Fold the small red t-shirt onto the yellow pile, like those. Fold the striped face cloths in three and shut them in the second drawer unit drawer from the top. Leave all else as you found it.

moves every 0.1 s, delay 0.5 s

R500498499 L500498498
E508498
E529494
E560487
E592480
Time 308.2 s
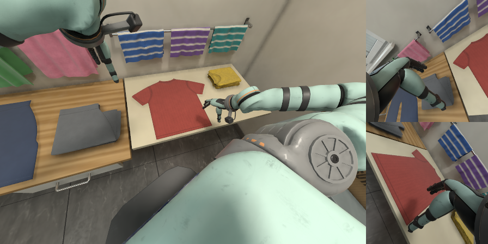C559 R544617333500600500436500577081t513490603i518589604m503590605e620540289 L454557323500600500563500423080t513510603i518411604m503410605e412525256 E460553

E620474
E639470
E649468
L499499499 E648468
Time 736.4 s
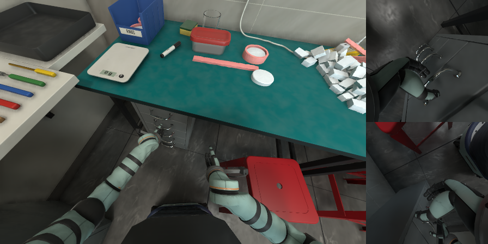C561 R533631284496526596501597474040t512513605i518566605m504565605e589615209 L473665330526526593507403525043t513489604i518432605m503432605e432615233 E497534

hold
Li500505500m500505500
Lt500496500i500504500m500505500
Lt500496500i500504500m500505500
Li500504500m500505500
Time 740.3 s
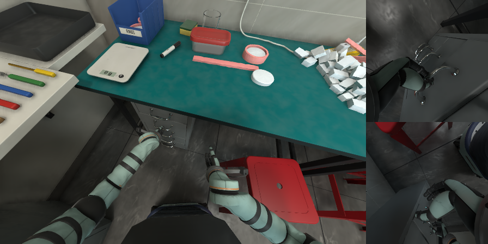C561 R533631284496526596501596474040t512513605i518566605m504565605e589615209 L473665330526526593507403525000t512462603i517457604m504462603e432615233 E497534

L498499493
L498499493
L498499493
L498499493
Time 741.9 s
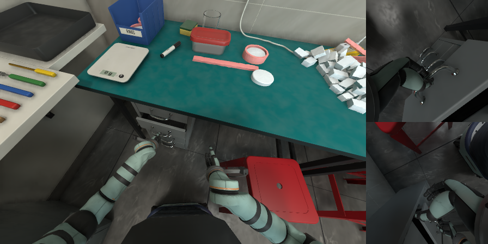C561 R533631284496526596501597474040t512513605i518566605m504565605e589615209 L470665320526526593507403525000t512461603i517457604m504462603e427617222 E497534

L498499493
L498499493
L498499493
L498499493
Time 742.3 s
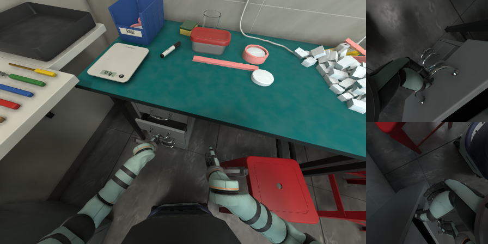C561 R533631284496526596501597474040t512513605i518566605m504565605e589615209 L469666317526526593507403525000t512461603i517457604m504462603e426617220 E497534

L498499493
L498499493
L498499493
L498499493
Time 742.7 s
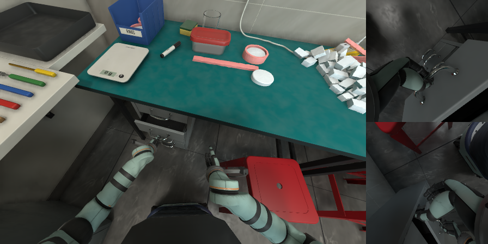C561 R533631284496526596501597474040t512513605i518566605m504565605e589615209 L468666315526526593507403525000t512461603i517457604m504462603e425617218 E497534

L498499493
L498499493
L498499493
L498499493
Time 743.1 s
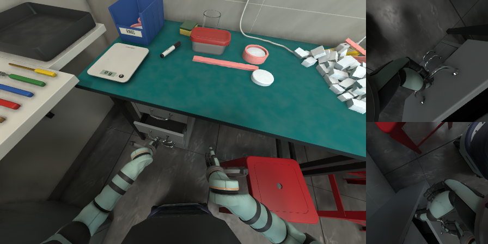C561 R533631284496526596501597474040t512513605i518566605m504565605e589615209 L467666313526526593507403525000t512461603i517457604m504462603e424617216 E497534

L498499493
L498499493
L498499493
L498499493
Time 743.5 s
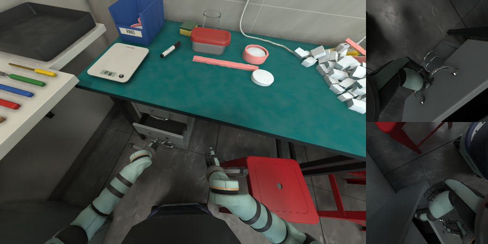C561 R533631284496526596501597474040t512513605i518566605m504565605e589615209 L467666310526526593507403525000t512461603i517457604m504462603e423618214 E497534

L498499493
L498499493500499500500
L498499493
L498499493
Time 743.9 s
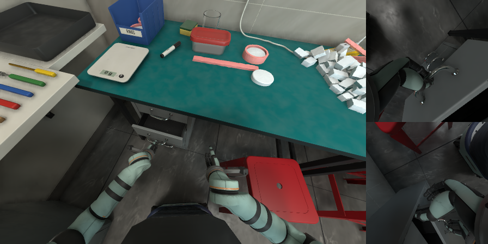C561 R533631284496526596501597474040t512513605i518566605m504565605e589615209 L466666308526526593507403525000t512461603i517457604m504462603e423617211 E497534

L498499493
L498499493
L498499493
L498499493
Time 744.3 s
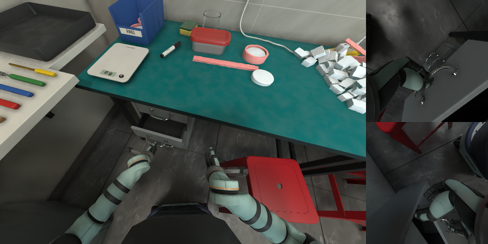C561 R533631284496526596501597474040t512513605i518566605m504565605e589615209 L465666305525526593507403525000t512461603i517457604m504462603e422617209 E497534

L498499493
L498499494
L498499494
L498499493
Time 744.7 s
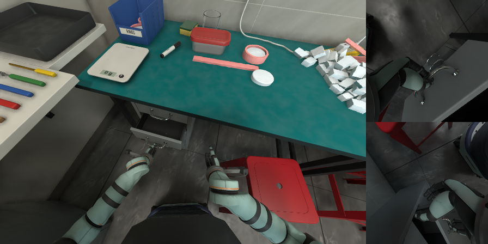C561 R533631284496526596501597474040t512513605i518566605m504565605e589615209 L465666303525526593507403525000t512461603i517457604m504462603e421617207 E497534

L498499493
L498499493
L498499493
L498499493
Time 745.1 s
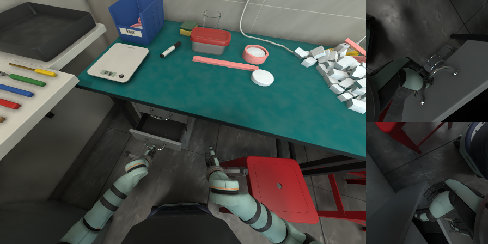C561 R533631284496526596501597474040t512513605i518566605m504565605e589615209 L464666301525526593506403525000t512461603i517457604m504462603e420617205 E497534

L498499493
L498499493
L498499493
L498499493
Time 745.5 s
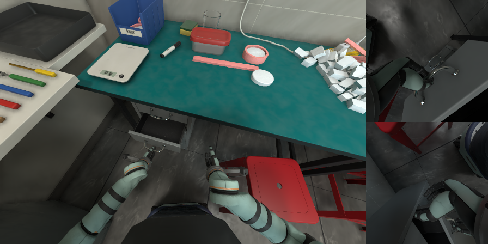C561 R533631284496526596501597474040t512513605i518566605m504565605e589615209 L463666298525526593507403525000t512461603i517457604m504462603e419617203 E497534

L498499493
L498499493
L498499493
L498499493
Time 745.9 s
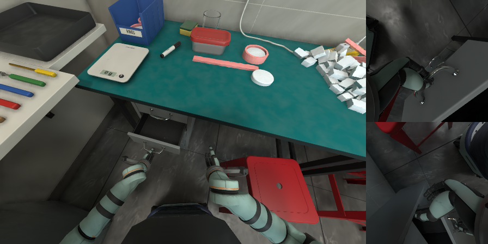C561 R533631284496526596501597474040t512513605i518566605m504565605e589615209 L463666296525526593507403525000t512461603i517457604m504462603e418616200 E497534

L498499493
L498499493
L498499493
L498499493
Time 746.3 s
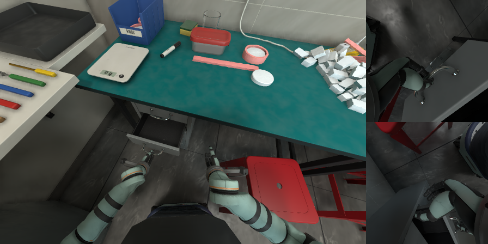C561 R533631284496526596501597474040t512513605i518566605m504565605e589615209 L462666293525526593506403525000t512461603i517457604m504462603e418616198 E497534

L498499493
L498499493
L498499493
L498499493
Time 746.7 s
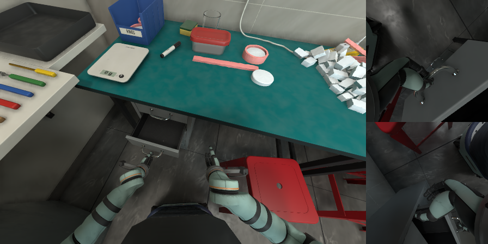C561 R533631284496526596501597474040t512513605i518566605m504565605e589615209 L461666291525526593507403525000t512461603i517457604m504462603e417615196 E497534

L498499493
L498499493
L498499493
L498499493
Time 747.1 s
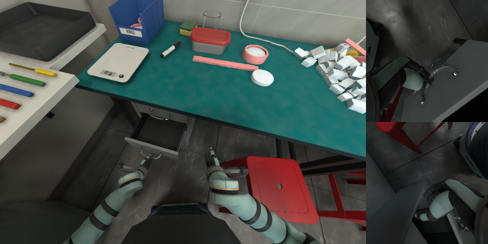C561 R533631284496526596501597474040t512513605i518566605m504565605e589615209 L461666289525526593507404525000t512461603i517457604m504462603e416615194 E497534

L498499493
L498499493
L498499493
L498499493
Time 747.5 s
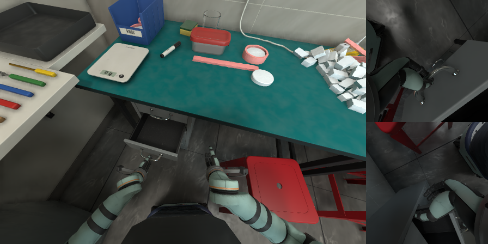C561 R533631284496526596501597474040t512513605i518566605m504565605e589615209 L460666286525526593507403525000t512461603i517457604m504462603e415614192 E497534

L498499493
L498499494
L498499494
L498499493
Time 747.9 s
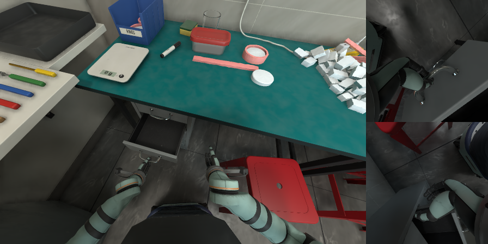C561 R533631284496526596501597474040t512513605i518566605m504565605e589615209 L459666284525526593506403525000t512461603i517457604m504462603e414613190 E497534

L498499493
L498499493
L498499494
L499499496
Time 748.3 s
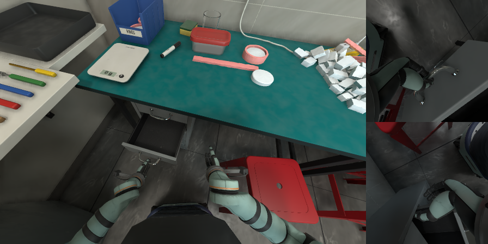C561 R533631284496526596501597474040t512513605i518566605m504565605e589615209 L459666282525526593507403525000t512461603i517457604m504462603e413612188 E497534

L500499497500500501500
L500499498
hold
hold
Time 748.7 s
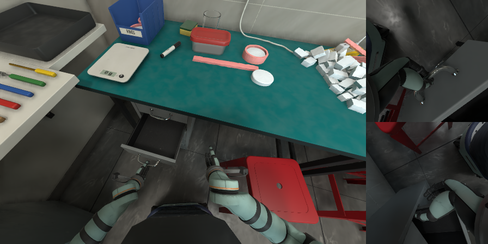C561 R533631284496526596501597474040t512513605i518566605m504565605e589615209 L458666279525526593506403525000t512461603i517457604m504462603e413611186 E497534

L499499496
L498499494
L498499493
L498499493
L498499493
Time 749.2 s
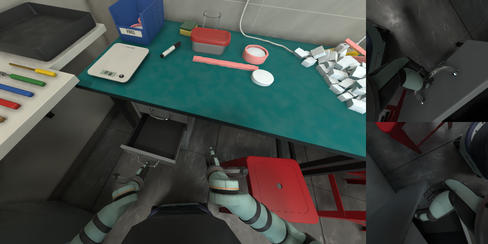C561 R533631284496526596501597474040t512513605i518566605m504565605e589615209 L458666279525526593507404525000t512461603i517457604m504463603e413611185 E497534

L498499493
L498499493
L498499493
L498499493
